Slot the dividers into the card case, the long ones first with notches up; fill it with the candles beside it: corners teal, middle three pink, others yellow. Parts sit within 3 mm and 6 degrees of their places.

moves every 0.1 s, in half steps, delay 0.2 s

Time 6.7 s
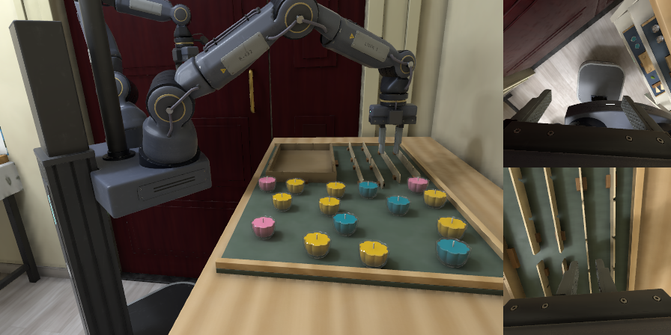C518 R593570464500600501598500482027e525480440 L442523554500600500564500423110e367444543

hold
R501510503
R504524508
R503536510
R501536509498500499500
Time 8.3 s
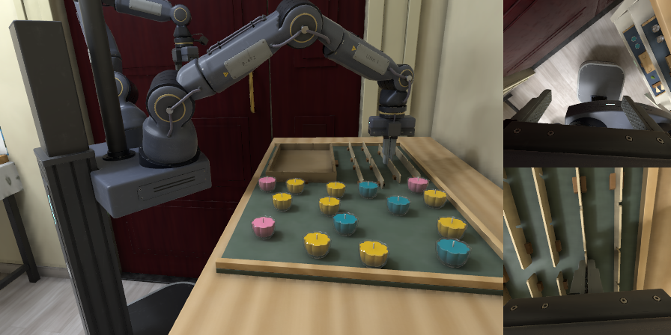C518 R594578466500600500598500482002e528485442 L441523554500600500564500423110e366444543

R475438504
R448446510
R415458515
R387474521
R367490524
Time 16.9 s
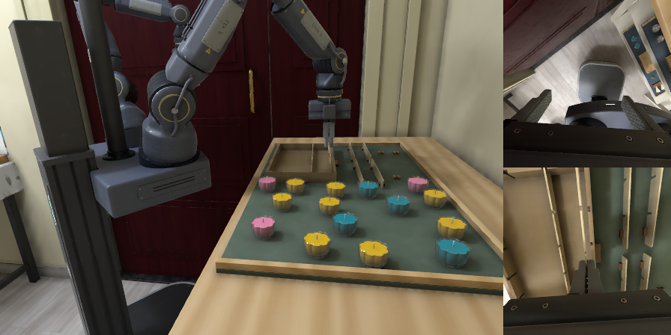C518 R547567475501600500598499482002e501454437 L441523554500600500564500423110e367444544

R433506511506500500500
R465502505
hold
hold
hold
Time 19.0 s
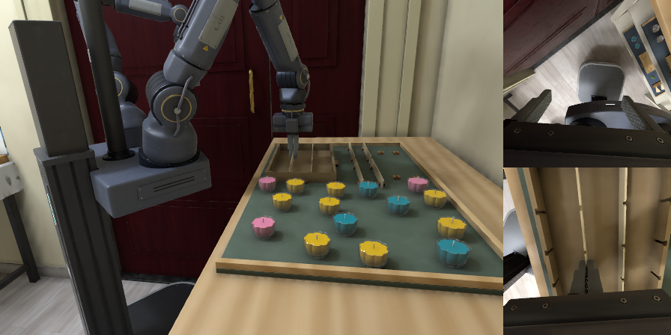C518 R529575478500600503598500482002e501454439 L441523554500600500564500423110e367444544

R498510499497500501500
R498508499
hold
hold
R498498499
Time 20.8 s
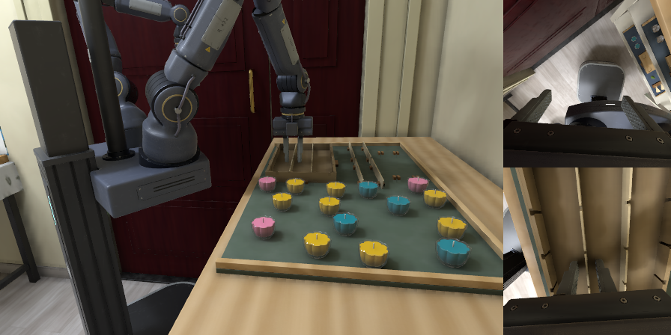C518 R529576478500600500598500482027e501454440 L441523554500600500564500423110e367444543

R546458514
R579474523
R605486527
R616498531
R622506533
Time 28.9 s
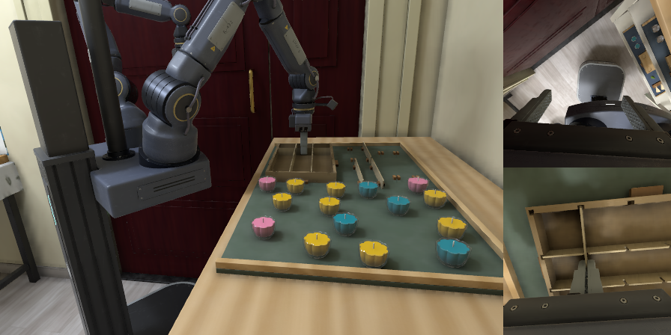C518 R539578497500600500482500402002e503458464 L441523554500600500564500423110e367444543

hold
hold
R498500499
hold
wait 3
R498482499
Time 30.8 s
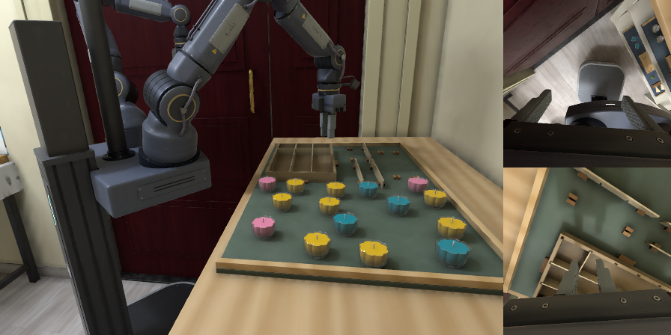C518 R561565493499600500551500414027e511463454 L441523554500600500564500423110e366444543

R577514486500424500500
R575516485500426500500
R563516488501436498500
R547514491501452498500
R529510495501470498500
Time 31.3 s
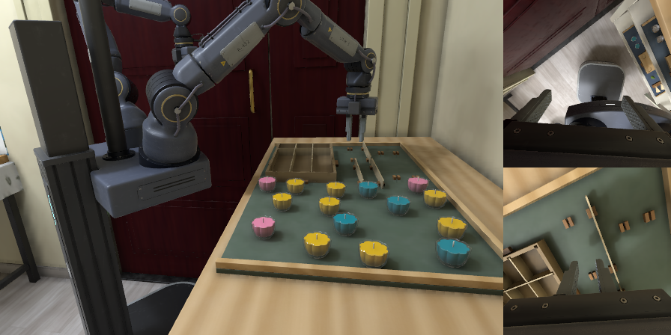C518 R582568490499600500593501464027e522476453 L441523554500600500564500423110e366444543

R511504498501486498500
hold
hold
hold
hold
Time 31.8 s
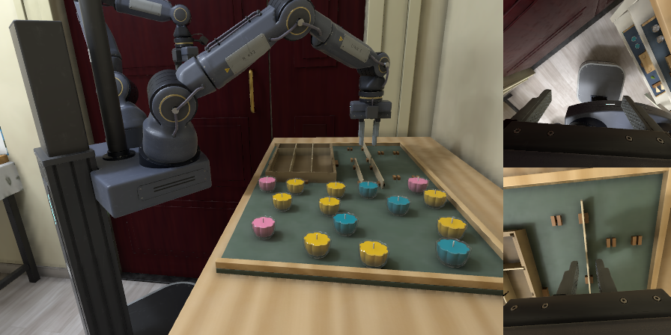C518 R587570489500600500598500482027e525480453 L441523554500600500564500423110e366444543

R501510504
R501522509
R502534511
R501536511
R500526506
R497512501498500499474
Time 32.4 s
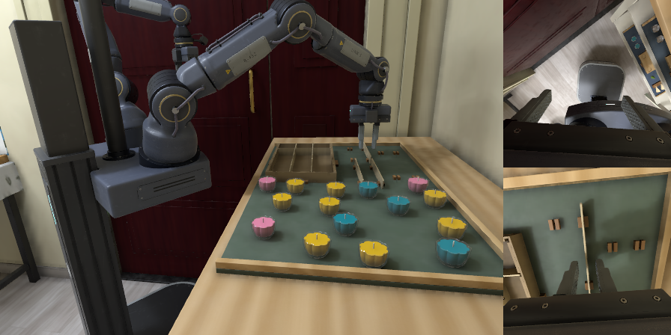C518 R588576491500600500598500482027e527484455 L441523554500600500564500423110e366444543

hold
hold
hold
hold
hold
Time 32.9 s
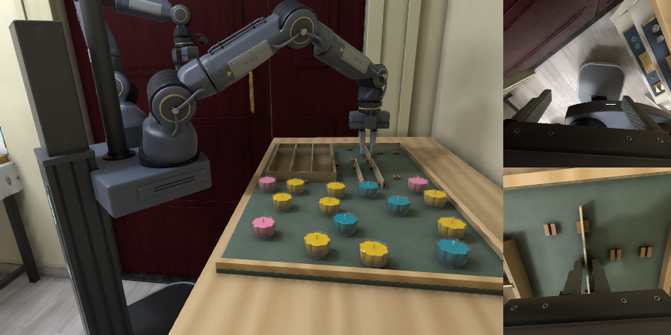C518 R588579491500600499598500482002e527485456 L441523554500600500564500423110e366444543

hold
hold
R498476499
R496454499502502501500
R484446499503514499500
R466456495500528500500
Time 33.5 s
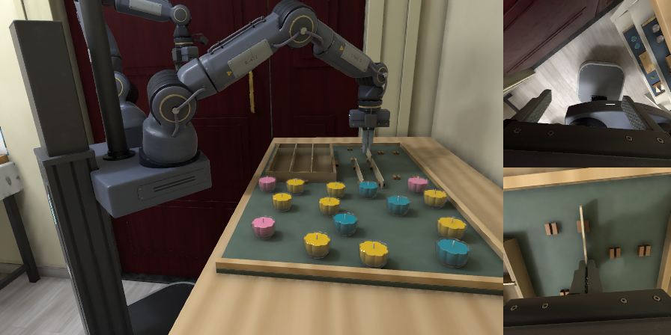C518 R588574491500600500598500482002e526483455 L441523554500600500564500423110e366444543

R444468491500546500500
R428476488500562500500
R416482486500574500500
R413490487499576502500
R412496487499576502500
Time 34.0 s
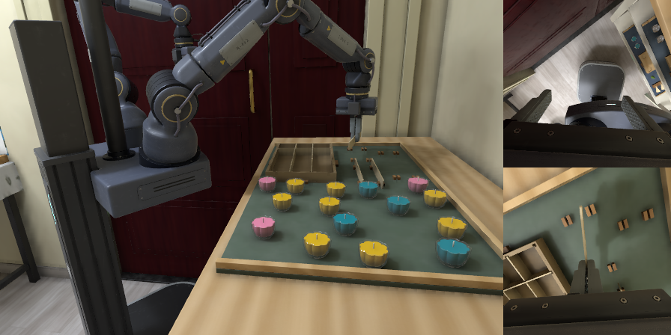C518 R573567489501600500581500442002e516468452 L441523554500600500564500423110e366444543

R412500487499578502500
R414502486500576500500
R412504487500578500500
R413506487500574500500
R422510488499570502500
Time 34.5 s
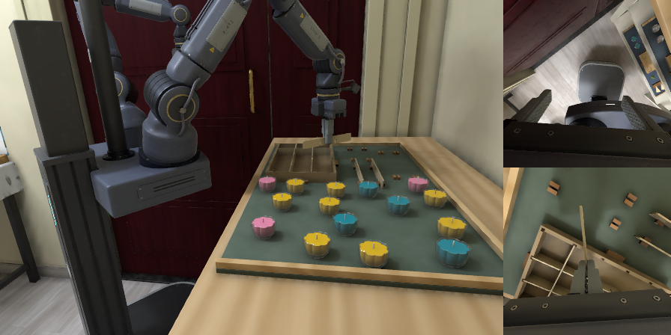C518 R551567486501600500526500403002e503456452 L441523554500600500564500423110e367444543

R436512489502558501500
R456512491502540501500
R474508495500522500500
hold
R498500499
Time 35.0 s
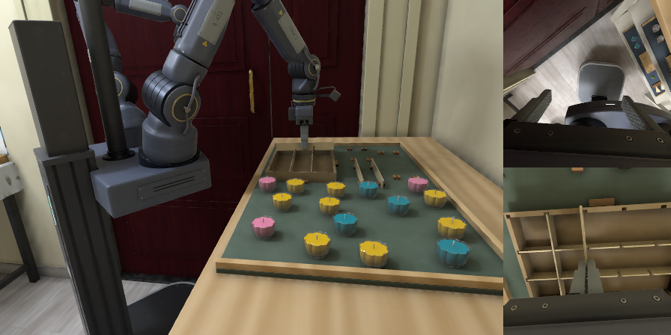C518 R537570483500600500482500402002e497451452 L441523554500600500564500423110e367444543

hold
hold
R498502499
R498504499
R498508499
R498510499
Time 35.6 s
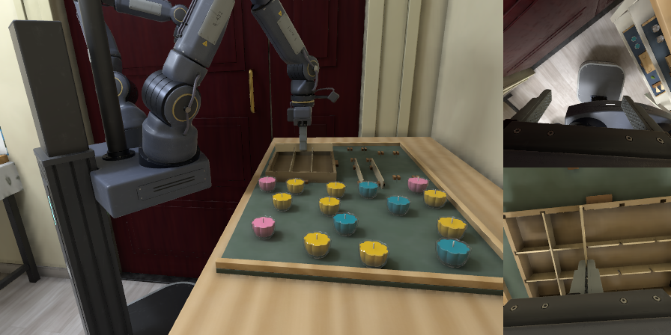C518 R537571484500600500482500402002e497452453 L441523554500600500564500423110e367444543

R498510499
R498510499
R498512499
R498512499
R498510499
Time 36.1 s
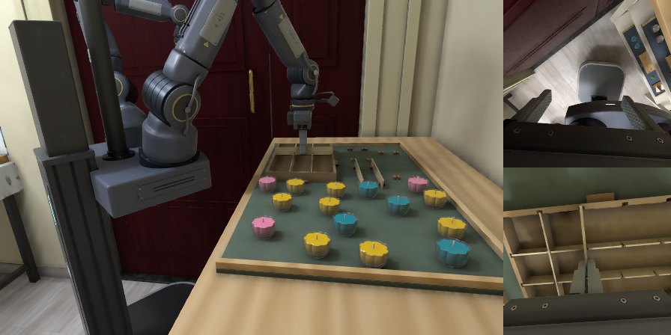C518 R537574484500600500482500402002e499453454 L441523554500600500564500423110e367444543

R498510499
R499510497
R499510497
R498510499
R498510499
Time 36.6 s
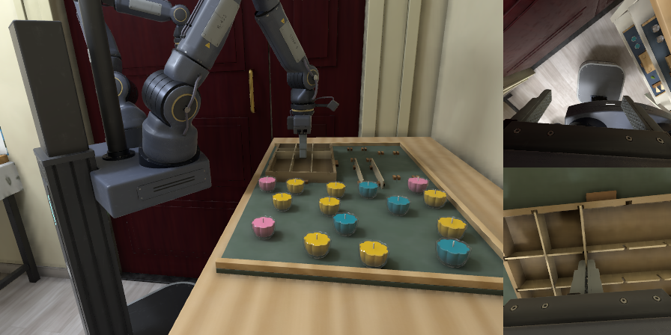C518 R537577483500600500482500402002e500454456 L441523554500600500564500423110e367444543

hold
R498504499500500500500
hold
hold
R498498499
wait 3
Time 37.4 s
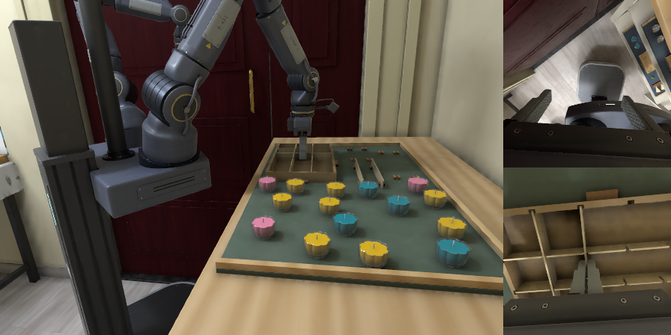C518 R537578484500600500482500402002e501455456 L441523554500600500564500423110e367444544

R499500497500500500525
hold
hold
R500498500
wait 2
R498494499
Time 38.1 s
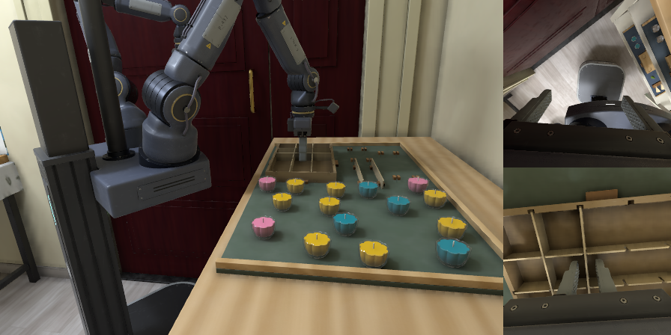C518 R537578484500600500482500402027e501455456 L441523554500600500564500423110e367444543

R498470499
R499446497500498500500
R506440487501486498500
R517452474500472500500
R532466456500452500500
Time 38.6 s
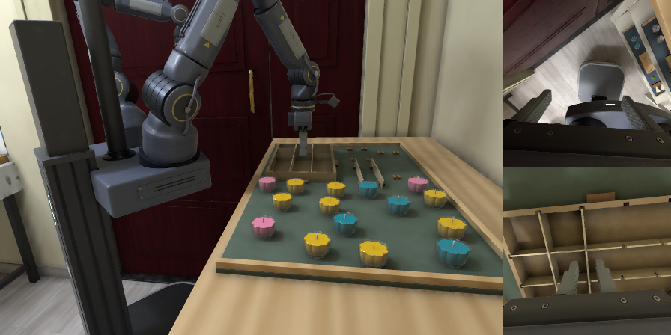C518 R537570483500600500483500401027e497451451 L441523554500600500564500423110e367444543

R542478445500438500500
R547490436500428500500
R550498435500424500500
R550504433500422500500
R550508433500424500500
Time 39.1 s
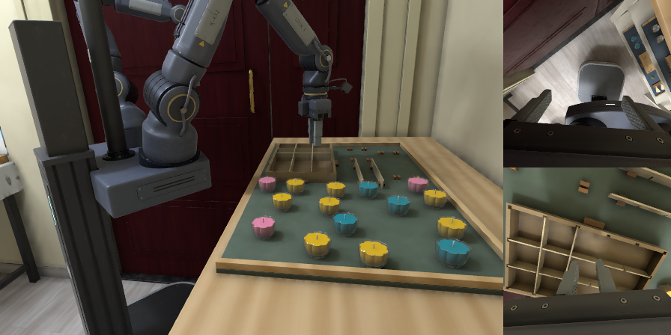C518 R547564471500600500532500405027e498452441 L441523554500600500564500423110e367444543

R548512434500424500500
R548514434501422498500
R548514434501424498500
R546514440499430497500
R536516451498442499500
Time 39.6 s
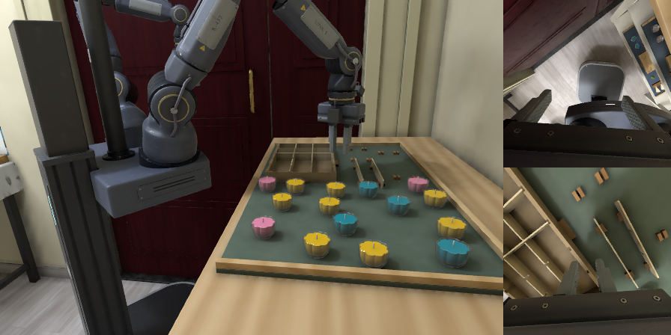C518 R560567454500600501585501447027e505458433 L441523554500600500564500423110e367444543

R524514466500460500500
R510508482500478500500
R502500494
hold
R498498499
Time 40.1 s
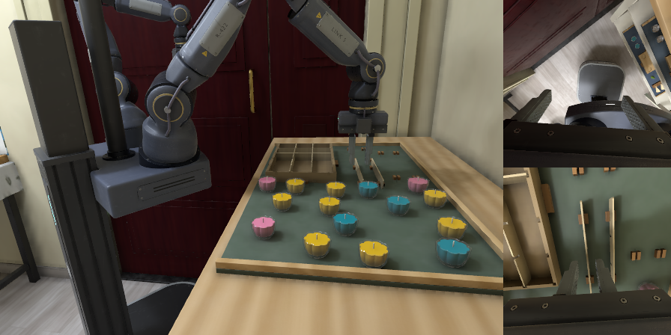C518 R567570444499600500598501482027e509462430 L441523554500600500564500423110e367444543

R498500499
R501510504
R501522509
R501534511
R499536510
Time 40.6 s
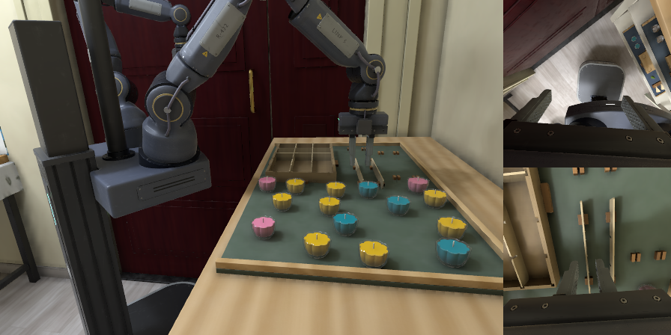C518 R568573445500600500598500482027e510463430 L441523554500600500564500423110e367444543

R497526508
R499512504501500498474
hold
hold
hold
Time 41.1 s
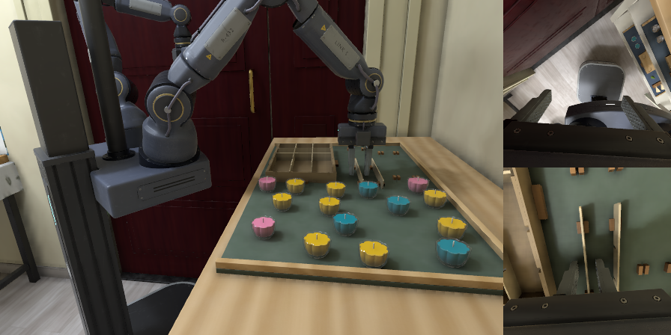C518 R568579447500600500598500482020e513466431 L441523554500600500564500423110e367444543

R498498499
hold
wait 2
R498474499
R496452501500502500500
R489448507500514500500
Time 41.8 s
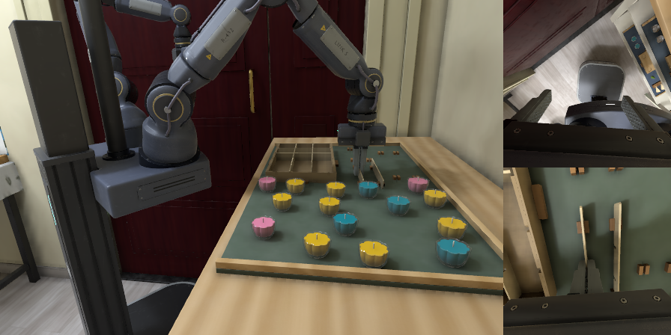C518 R568579447500600500598500482002e513465431 L441523554500600500564500423110e367444543

R478460514500528500500
R462472525500548500500
R449480533500562500500
R443486536500570500500
R443490538500574500500
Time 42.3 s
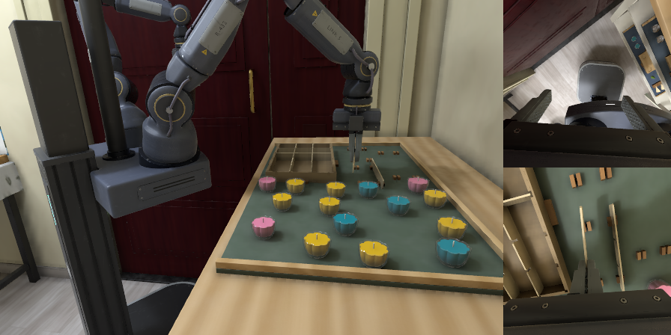C518 R563568450500600500591500458002e505458433 L441523554500600500564500423110e367444543

R442496539500578500500
R443500538500576500500
R442502539500578500500
R442504539499576502500
R443506538501576503500
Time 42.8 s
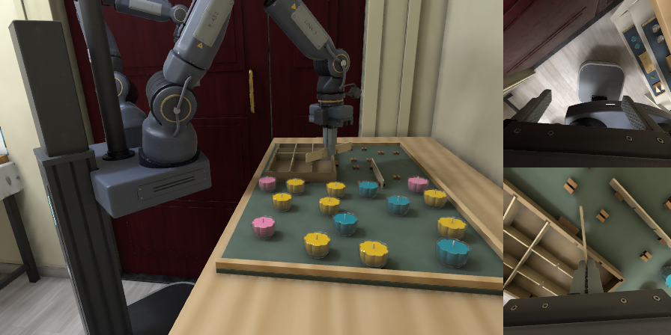C518 R548567460501600500546500411002e498452439 L441523554500600500564500423110e367444543

R449506533502570501500
R457508528500558500500
R470510519500540500500
R482508511500522500500
hold
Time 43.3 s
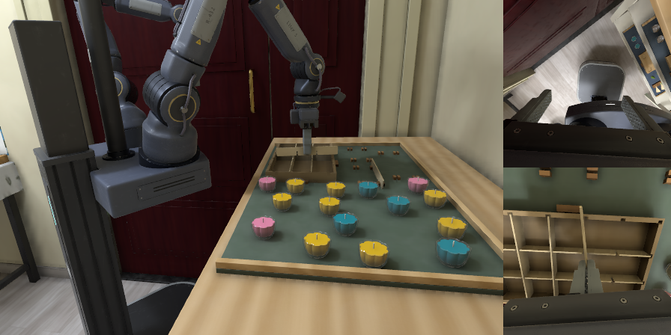C518 R536569469500600500488500401002e494449444 L441523554500600500564500423110e367444543

hold
hold
hold
R498502499
R498504499
R499508497
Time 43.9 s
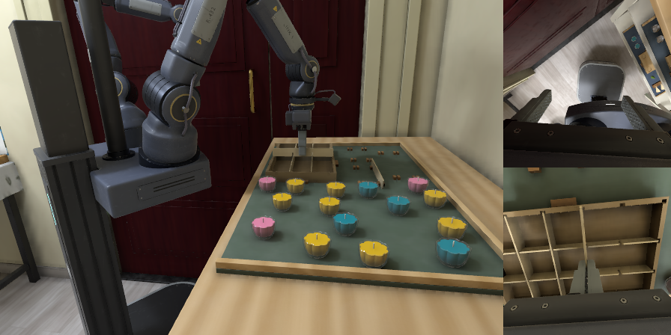C518 R534570470500600500482500402002e494449445 L441523554500600500564500423110e367444543

R499510497
R498512499
R498510499
R498510499
R498510499
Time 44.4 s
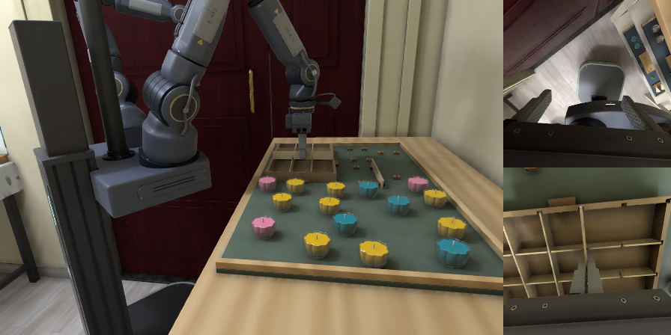C518 R534573470500600500482500402002e496450446 L441523554500600500564500423110e367444543

R498510499
R498510499
R498510499
R498510499
R498512499
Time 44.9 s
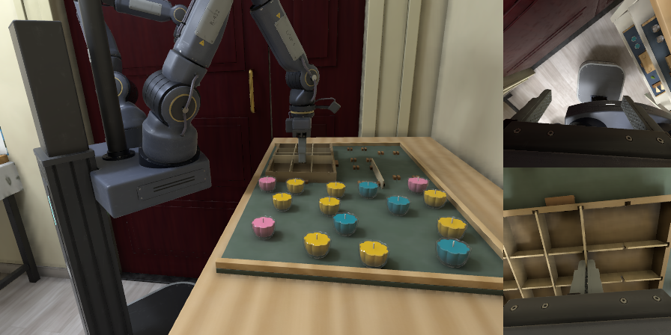C518 R534576470500600500482500402002e498452448 L441523554500600500564500423110e367444543

R498510499
hold
hold
R498498499
hold
hold
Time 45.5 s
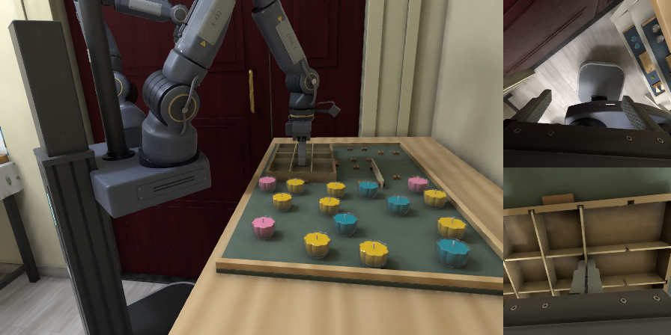C518 R534578470500600500482500402002e499452449 L441523554500600500564500423110e367444544

hold
R498500499500500500525
hold
hold
hold
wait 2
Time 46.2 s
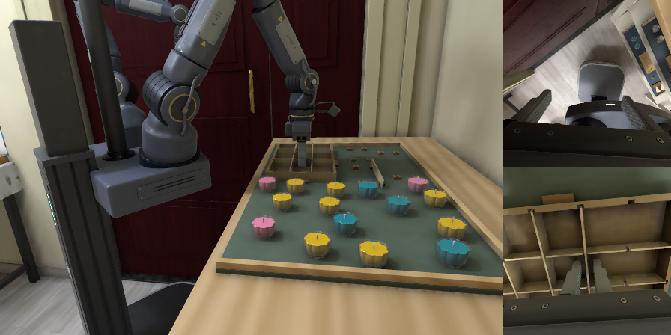C518 R534578470500600500482500402027e499452449 L441523554500600500564500423110e367444543

R499492497
R501468498
R501442498500498500500
R511438491501486498500
R525450483500472500500
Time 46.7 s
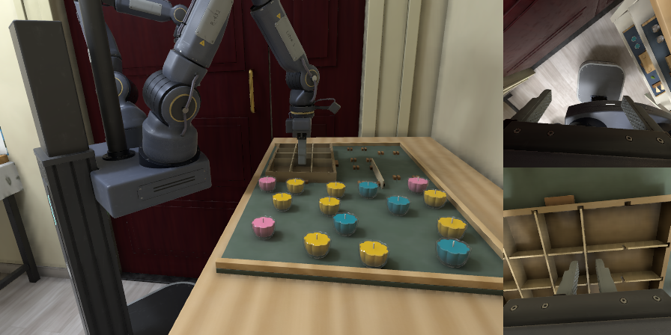C518 R535572470500600500483500402027e495450446 L441523554500600500564500423110e367444543

R546466469500452500500
R560478461500438500500
R568490456500430500500
R571498452500424500500
R573504453500422500500
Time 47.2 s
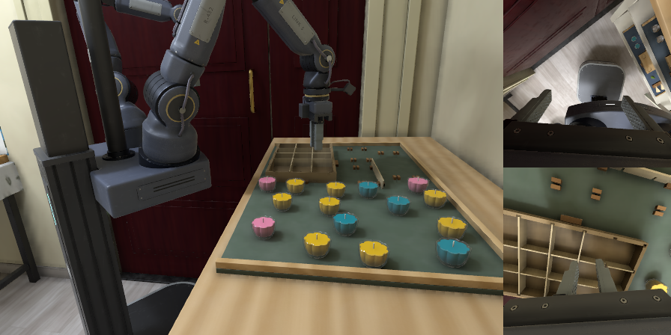C518 R547564462500600500525500403027e496450439 L441523554500600500564500423110e367444544

R571508452500424500500
R571512452501424498500
R574514451501422498500
R570514454499426497500
R567516457499428497500
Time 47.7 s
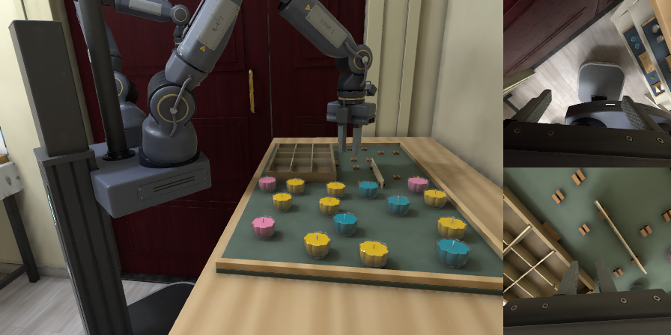C518 R566566450500600501581501441027e507459435 L441523554500600500564500423110e367444543

R552516465501442498500
R536514474500458500500
R517508487498478499500
hold
R497498501
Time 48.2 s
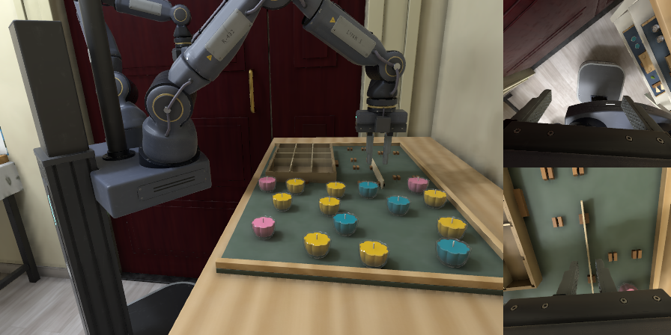C518 R579570442499600500598501482027e515467431 L442523554500600500564500423110e366444543

hold
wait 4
R497496501
hold
R497498501
hold
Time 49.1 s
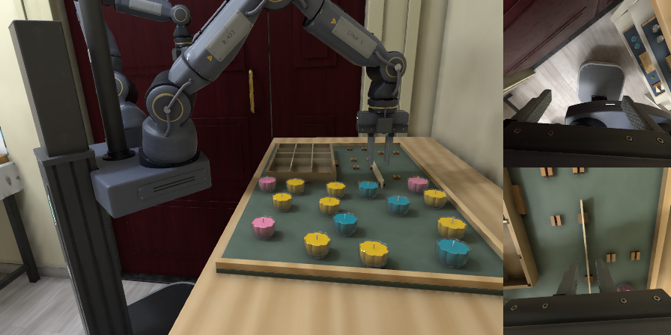C518 R578570442500600500598500482027e515467431 L441523554500600500564500423110e367444543

R497506501
R500516506
R501528511
R501534511
R499530508
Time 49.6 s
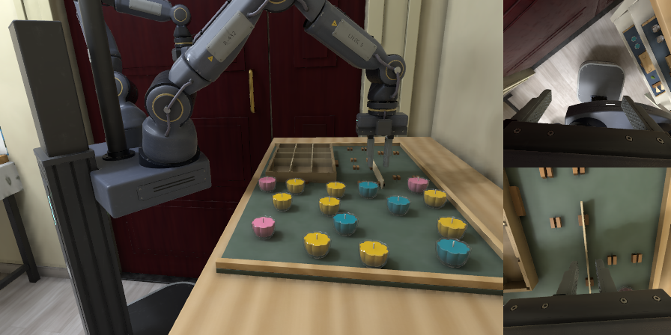C518 R579574444500600500598500482027e516469432 L441523554500600500564500423110e367444543

R497520503
R497508501503500499474
hold
R498498499500500500500
hold
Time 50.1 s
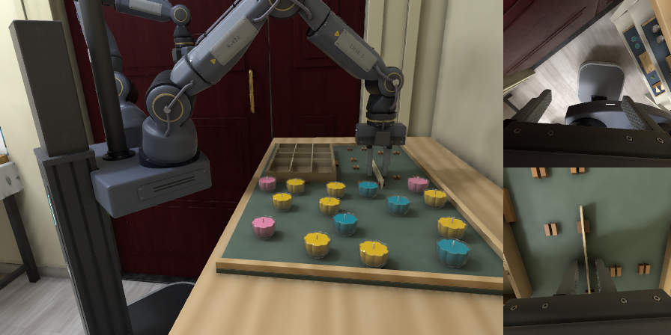C518 R579579445500600501598500482020e518471432 L441523554500600500564500423110e367444543

hold
hold
hold
hold
R497474501
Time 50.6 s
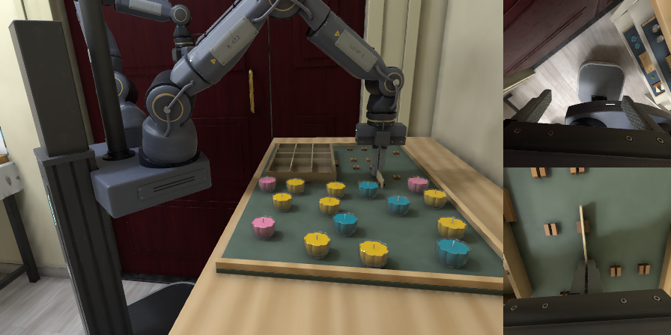C518 R579579445500600500598500482002e518471432 L441523554500600500564500423110e367444543

R496454501500502500500
R484446503501514498500
R468458506500528500500
R449468512500548500500
R433478517500562500500
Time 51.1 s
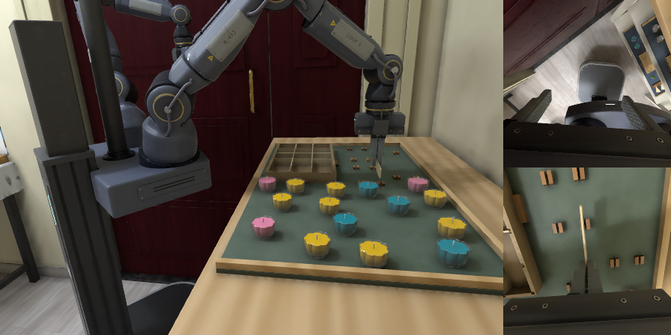C518 R576570445500600500596500473002e513465432 L441523554500600500564500423110e367444543

R420484519500572500500
R420490519500574500500
R420496519500576500500
R418498518500578500500
R418502518501576503500
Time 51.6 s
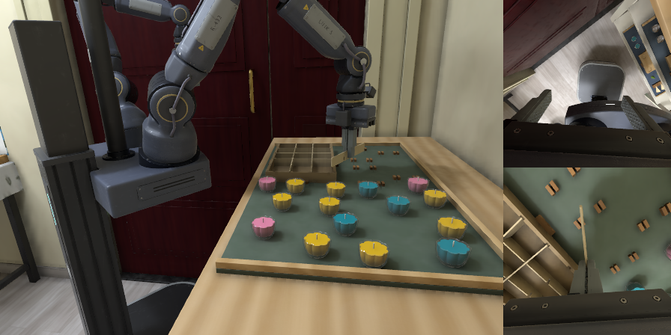C518 R557567450501600500563499422002e501455435 L441523554500600500564500423110e367444543

R420504519501576503500
R420508519500576500500
R427508517500570500500
R440510514500556500500
R459512509500540500500
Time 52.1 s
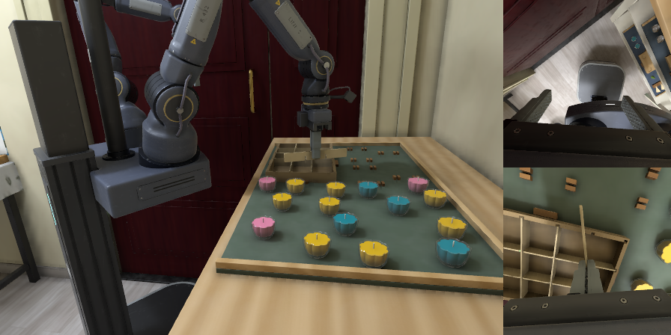C518 R537568455500600500501500400002e491448437 L441523554500600500564500423110e367444544

R475508504500522500500
hold
hold
hold
hold
R498500499
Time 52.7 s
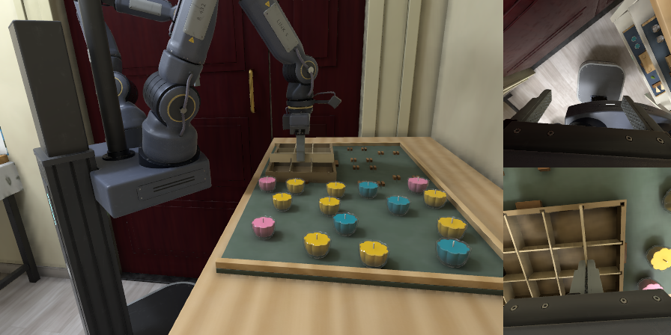C518 R532570456500600500482500402002e490447437 L441523554500600500564500423110e367444544

R498502499
R500506500
R500508500
R498510499
R498510499
R498510499
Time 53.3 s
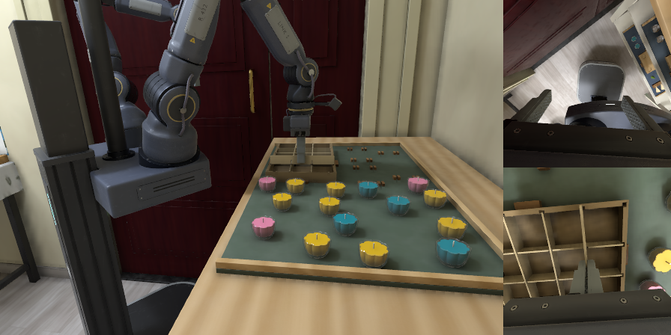C518 R532572456500600500482500402002e491448438 L441523554500600500564500423110e367444544

R498510499
R498512499
R498512499
R498510499
R498510499
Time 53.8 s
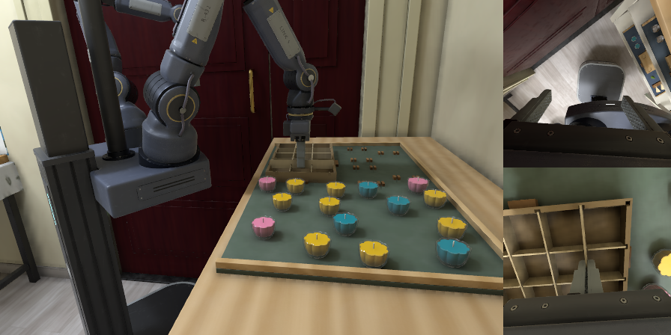C518 R532575456500600500482500402002e494449440 L441523554500600500564500423110e367444544

R496510499
R498510499
R498510499
hold
hold
